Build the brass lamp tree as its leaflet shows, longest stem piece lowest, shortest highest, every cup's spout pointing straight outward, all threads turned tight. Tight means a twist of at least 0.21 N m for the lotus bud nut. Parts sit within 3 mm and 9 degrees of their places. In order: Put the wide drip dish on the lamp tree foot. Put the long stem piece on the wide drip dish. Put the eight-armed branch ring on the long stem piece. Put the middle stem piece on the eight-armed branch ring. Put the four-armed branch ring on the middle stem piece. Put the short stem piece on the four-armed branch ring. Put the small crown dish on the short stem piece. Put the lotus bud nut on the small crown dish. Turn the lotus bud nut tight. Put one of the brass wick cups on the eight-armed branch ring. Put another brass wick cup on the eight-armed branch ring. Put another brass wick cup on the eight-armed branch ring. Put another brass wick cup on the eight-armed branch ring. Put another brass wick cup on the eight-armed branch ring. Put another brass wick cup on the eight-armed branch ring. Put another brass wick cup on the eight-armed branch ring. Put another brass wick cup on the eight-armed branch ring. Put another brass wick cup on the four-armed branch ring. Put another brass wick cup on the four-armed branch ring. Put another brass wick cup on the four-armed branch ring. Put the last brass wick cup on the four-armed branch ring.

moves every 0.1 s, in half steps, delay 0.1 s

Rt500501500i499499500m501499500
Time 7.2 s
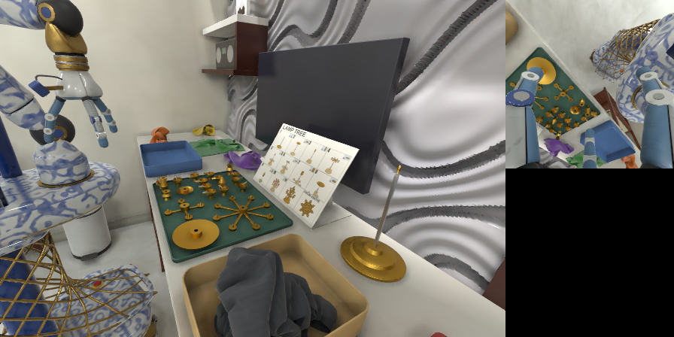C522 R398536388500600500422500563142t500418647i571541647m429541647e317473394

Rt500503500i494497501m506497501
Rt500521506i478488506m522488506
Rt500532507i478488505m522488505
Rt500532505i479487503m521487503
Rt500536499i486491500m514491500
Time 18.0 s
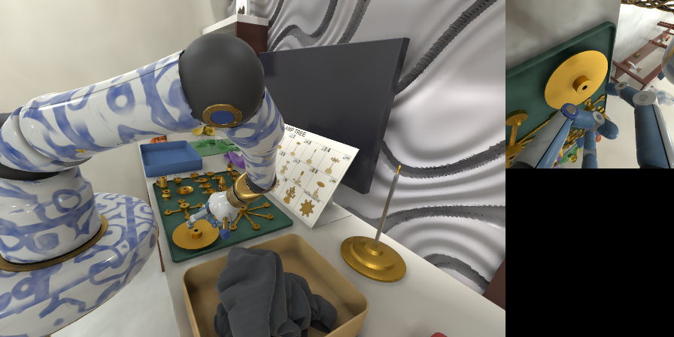C522 R464601388433571522433430524049t500529602i530517647m470517647e490501316

hold
hold
hold
hold
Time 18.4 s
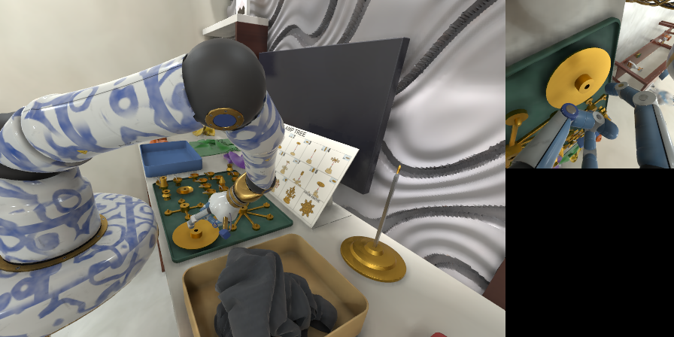C522 R464601389434572523433430524049t500529602i530517647m470517647e490500316

hold
R498506499
R496514501
R493526502
R492534504
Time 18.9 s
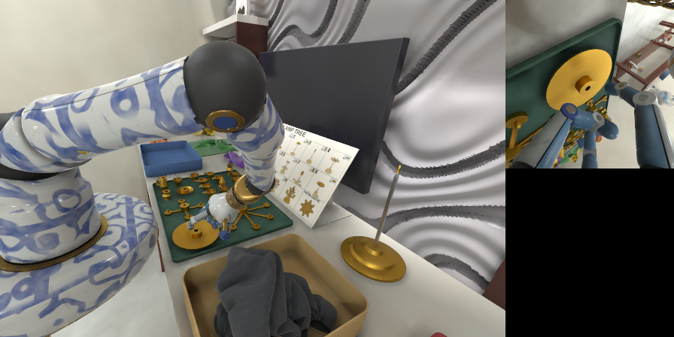C522 R463603389434572523433430524049t500529602i530517647m470517647e491503316

R493534502
R496528499
R500518500
R500512500
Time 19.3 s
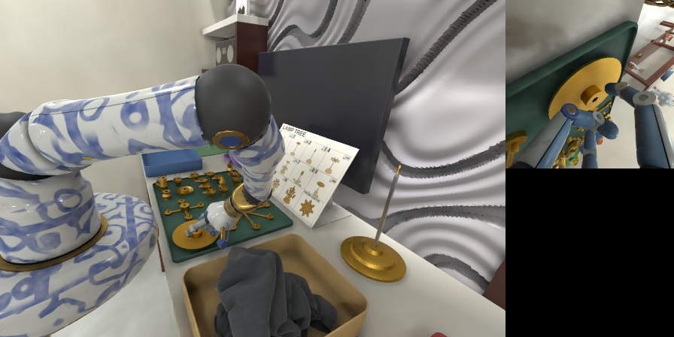C522 R462610389434571523433430524049t500529602i530517647m470517647e492508317

R500506500
hold
hold
hold
hold
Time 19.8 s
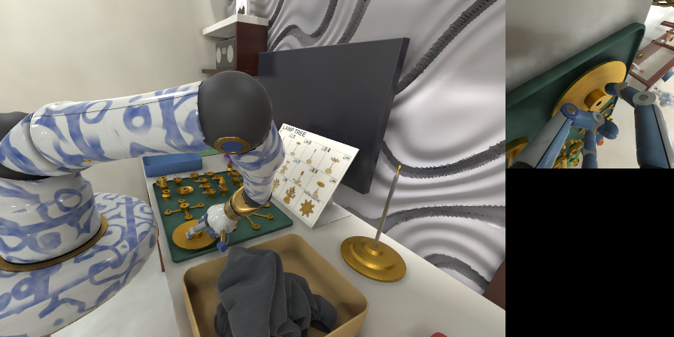C522 R462611389434572523433430524049t500529602i530517647m470517647e492508318

Ri492495500m508495500
Ri490494500m510494500
hold
Ri494496499m508496499
Ri490495497m511495497
Ri487494495m515493495
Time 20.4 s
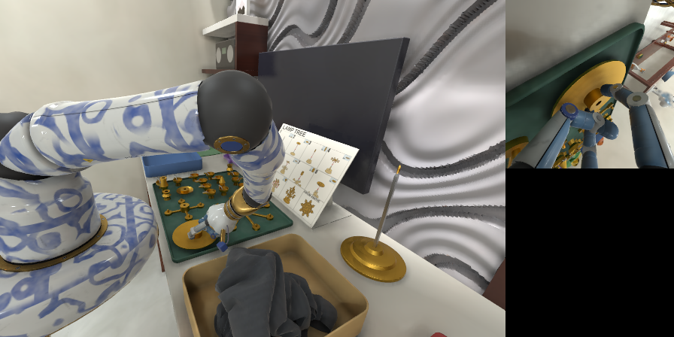C522 R462611389434571523433430524038t500529603i523512648m477512648e492508317

Ri484493494m517493493
Ri481492492m519494492
Ri480492491m520495492
Ri479493491m521497491
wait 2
R501484498e496486499
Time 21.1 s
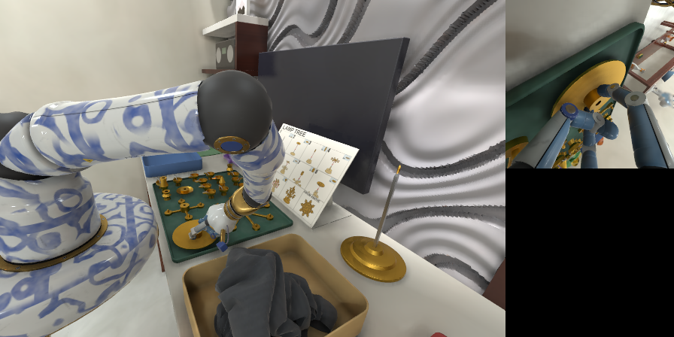C522 R462611389434571523433430524035t500529602i522509647m478511647e492508318

R503466499e491470495
R509442499502504501500e485458484
R525422496502510501500e478448473
R553416487500524500500e471448458
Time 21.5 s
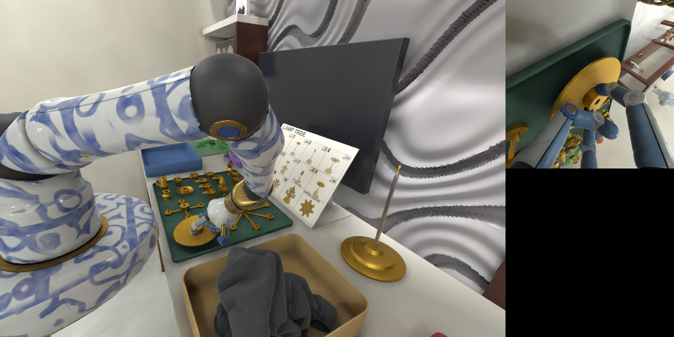C522 R464602389435572525433430525034t500529602i522505646m478510647e489499314

R580416484499536502500e466454446
R596422481501542503500e466464447
R601430479501546503500e467470454
R605434478502548501500e471474462
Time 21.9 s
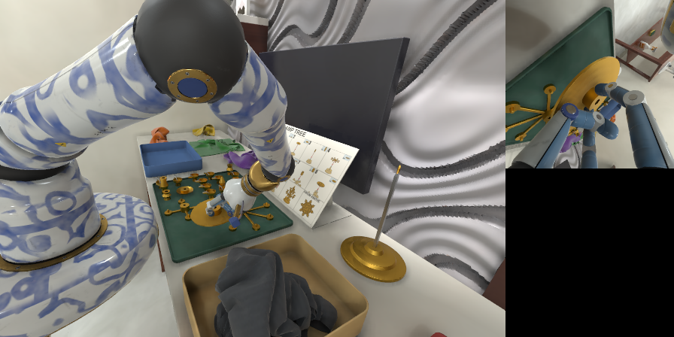C522 R482584386444572541442431543034t500529602i521505646m478510647e481489303

R605436480502546501500e474478472
R605436480502548501500e476480479
R605436480502548501500e478480484
R605436480502548501500e484480492
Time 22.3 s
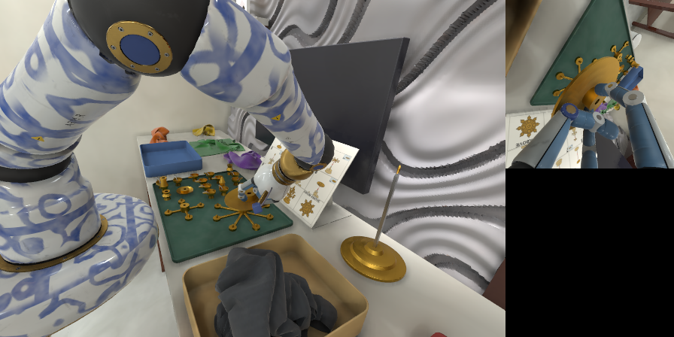C522 R506570382462572559462430560034t500529602i521505646m478510647e476484298

R604438482500548500500e486480497
R604438482501548498500e489480502
R606438483503548499500e490482509
R604438482503548499500
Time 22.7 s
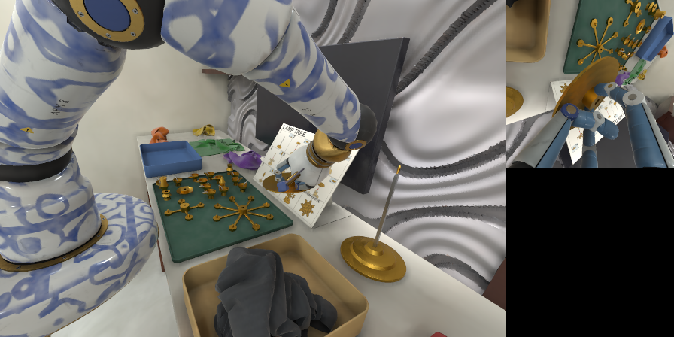C522 R530556379486571569486430570033t500529602i521504646m478510647e473480299

R606436483501550498500
R605436485501550498500
R603436486501548498500e507496522
R605436486501548498500e514504520
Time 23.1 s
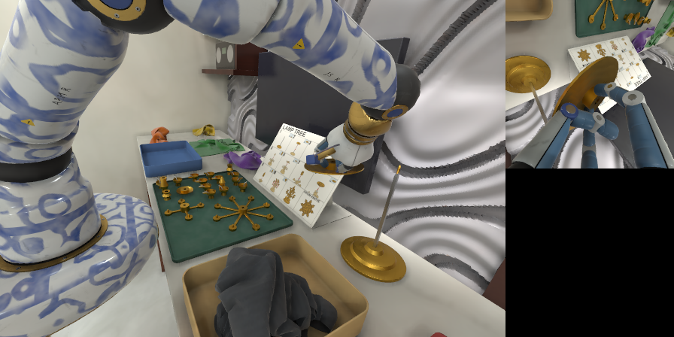C522 R558541375514571568516430570033t500529602i520504646m479511647e474478304

R603436486501548498500e519510524
R600440487501546498500e522516527
R591446490501542498500e524518534
R568460493501532496500e519514530
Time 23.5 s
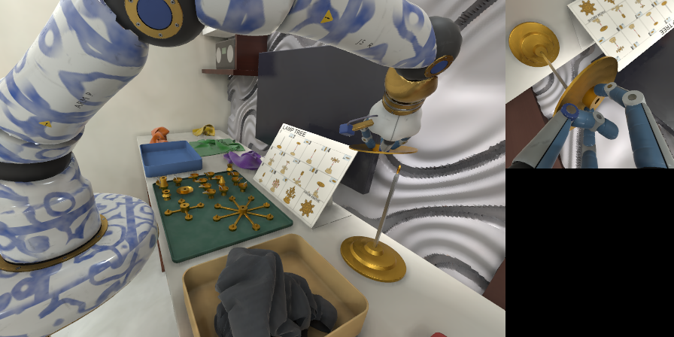C522 R578530372533572561536430562033t500529602i520504646m479511647e479482310

R542474496499522496500e513510517
R520486499499512497500
hold
hold
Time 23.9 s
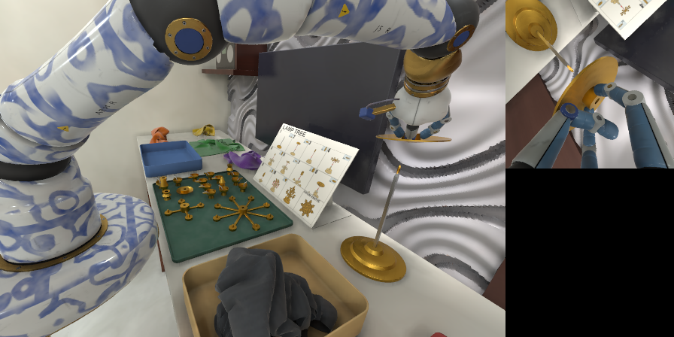C522 R586525371542572556544430557033t500529602i520504646m479511647e481483313

hold
hold
hold
hold
